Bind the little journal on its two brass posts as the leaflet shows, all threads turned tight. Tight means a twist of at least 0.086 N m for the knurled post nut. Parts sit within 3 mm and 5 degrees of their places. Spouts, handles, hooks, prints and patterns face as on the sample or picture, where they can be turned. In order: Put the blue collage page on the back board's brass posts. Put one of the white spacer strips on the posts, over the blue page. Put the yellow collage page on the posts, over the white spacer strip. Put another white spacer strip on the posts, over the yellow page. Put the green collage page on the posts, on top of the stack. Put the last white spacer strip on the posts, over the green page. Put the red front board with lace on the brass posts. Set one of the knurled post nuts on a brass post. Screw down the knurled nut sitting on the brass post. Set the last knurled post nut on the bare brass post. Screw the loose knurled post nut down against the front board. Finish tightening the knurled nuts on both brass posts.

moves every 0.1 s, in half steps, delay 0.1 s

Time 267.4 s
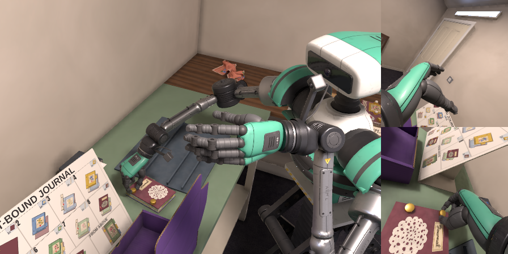C534 R463732492500600501415501447005t514532624i516561625m507544566r490540559l479540553e544668562 L511589391411511545546523586096t515512623i521394624m504394625r487393622l472396602e582669363

R501506497500608500500
R498506496502610499500
R498506496502608499500m500501499r499501499l500501499
R496504497502592499500
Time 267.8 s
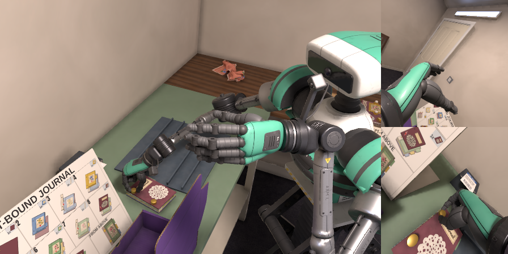C534 R462731492500600499402500519005t514532624i516561625m507544563r490541557l478541552e544679552 L511589391411511545546523586096t515512623i521394624m504394625r487393622l472396602e582669363

R497506499502570499500
R497504499502540499500
R500504500502516499500
hold
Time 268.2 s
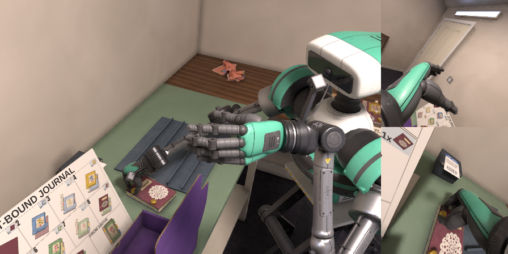C534 R461732492500600500423500564006t515532624i516560625m507545563r490542556l478541551e540683538 L511589391411511544546523586096t515512623i521394624m504394625r487393622l472396602e582669363

R500502500
Rt502510497i501491497r500501499
Rt501504499i500496499
R500500500t500499500i500501500r500499500
R500494500500496500500i500501500r500499500
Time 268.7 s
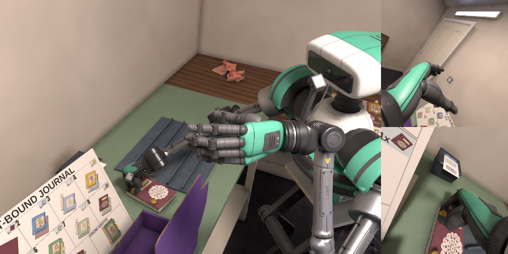C534 R461732492500600500424500565006t516531624i516560625m507545563r490543556l478542551e540683538 L511589391411511545546523586096t515512623i521394624m504394625r487393622l472396602e582669363

R500488500500490500500t500498500i500502500
R503488501500476500500t500498500i500502500e504488529
R507492501500458500500t500495500i500504500m500500501r500500501l500500501e511486546
R508498503500432500500t500497500i500505500m500500502r500499504e520482569
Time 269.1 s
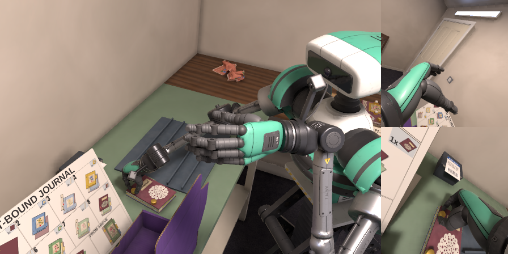C534 R462730492500600500417500556010t515529624i516563625m507545563r490542556l478542551e540682540 L511589391411511545546523586096t515512623i521394624m504394625r487393622l472396602e582669363

R509500504500410500500i499504500m500498507r500499503l501498505
R505498506500398500500m500498508r500499506l500499503
R503498505498394501500m499499507l501497504
R499496503498398501500m499500502r500500504l501498503
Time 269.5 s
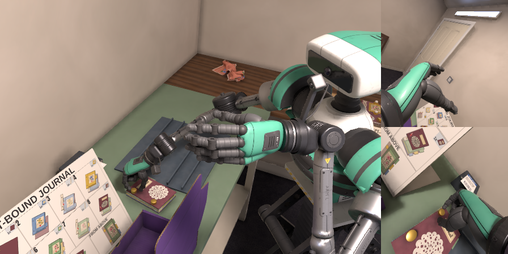C534 R463730493501600502400501495014t515526624i515567625m507543570r490540561l478540555e545677555 L511589391411511545546523586096t515512623i521394624m504394625r487393622l472396602e582669363

R499496503498402501500m500500502r500500502l501499503e498458535
R499496503498408501500m500500502r500500502
R496498505497412499500r500500502
R496498502497414499500m500501502l500500501
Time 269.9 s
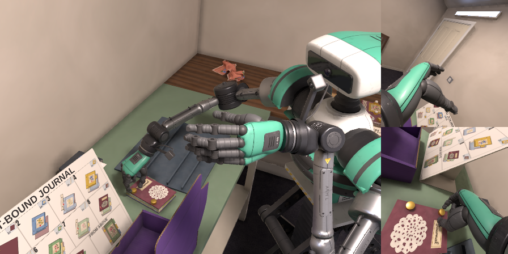C534 R464730493500600501426501433014t515526624i515568626m506543573r490540565l479539558e545669563 L511589391411511545546523586096t515512623i521394624m504394625r487393622l472396602e582669363

R496498500498410501500l500500501
R496498497498406501500
R499500494498416501500
R501506493500434500500
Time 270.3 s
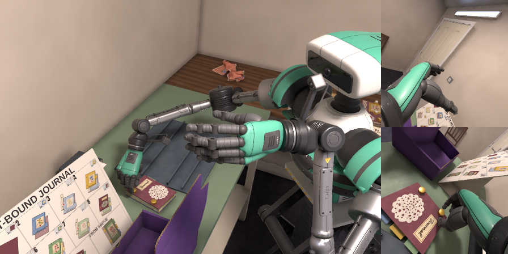C534 R463730493500600500481500402014t515526624i515568626m507543574r490540566l479539559e540670555 L511589391411511544546523586096t515512623i521394624m504394625r487393622l472396602e582669363

R501506497500460500500
hold
R501500502
hold
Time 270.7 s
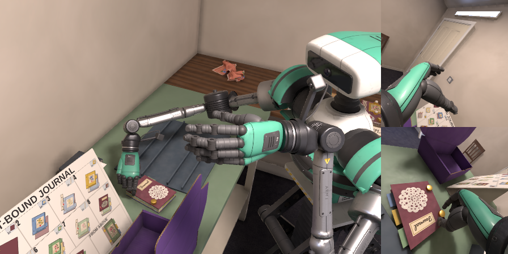C534 R463731493500600500505500400014t515526624i515568626m507544574r490540566l479539559e535670546 L511589391411511545546523586096t515512623i521394624m504394625r487393622l472396602e582669363

Ri500498500
Rt500504500i500495500
Ri500495500
Ri500494500
Rt500503500i501494500
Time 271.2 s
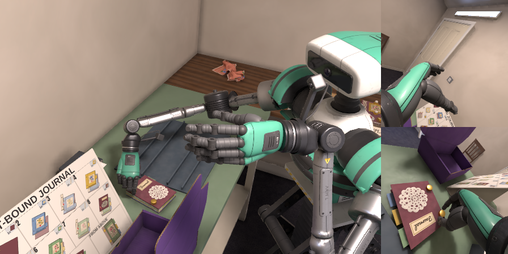C534 R463731493500600500505500400010t515529624i515564626m507544574r490540566l479539559e535670546 L511589391411511545546523586096t515512623i521394624m504394625r487393622l472396602e582669363

R500500500500502500500i500498500
Rt500501500i500499499
R501502502500504500500t500503499i501493498m500500499
R501502502500506500500t501508498i502488497m500500497r500500497l500501498
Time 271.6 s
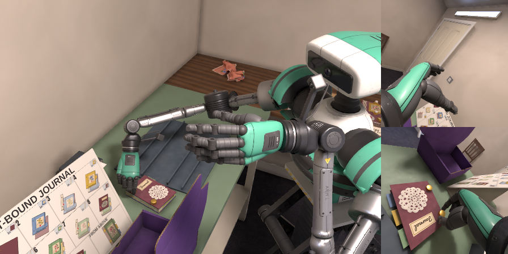C534 R463731493500600500504500400008t515530624i515562626m507544574r490540566l479539559e535670546 L511589391411511545546523586096t515512623i521394624m504394625r487393622l472396602e582669363

R499502503500522500500t501512496i503485495l501501497
R500504504500540500500m500500497r500500497
R501504506502564499500t501512497i502486495m500500497r500500497l501501498e533496559
R502504508502582499500m500500497r500500497l501500498
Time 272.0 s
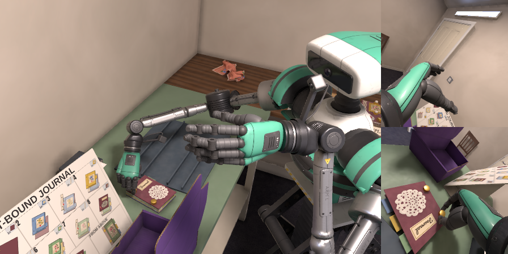C534 R463732492500600500489500401006t515531624i517561626m507544571r490540563l479539556e537671550 L511589391411511545546523586096t515512623i521394624m504394625r487393622l472396602e582669363

R503504505500592500500m500500497l500500498
R504506500500592500500t503511497m500500497r500500497l500500498e536514535
R505506497500590500500e536544508
R504506498500596500500t504511497m500500497r500501497l500501498e530556489
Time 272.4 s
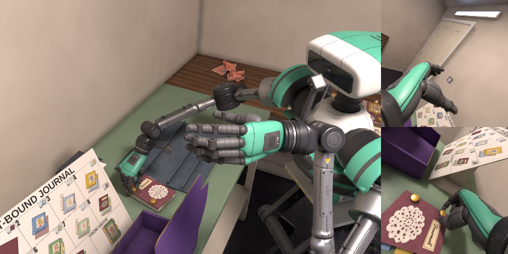C534 R463732493500600501440501420005t514532624i516561626m507544568r490540560l479540554e544670561 L511589391411511545546523586096t515512623i521394624m504394625r487393622l472396602e582669363

R502504499500602500500
R501504497502606499500m500500497l500501498
R501504497502608499500
R499504498502610499500t504510497m500501498r500501499l500501499
